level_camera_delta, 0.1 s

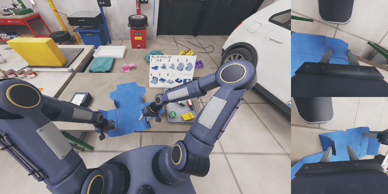R -8 628 309, -47 88 -12, -85 -48 -20, 50. L -247 696 250, 12 99 3, -96 13 -23, 50. Base. Camera 1588, 0 78 63, 100 0 0

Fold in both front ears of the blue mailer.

R481531496500500503500 L501499502500500499499 B500500500
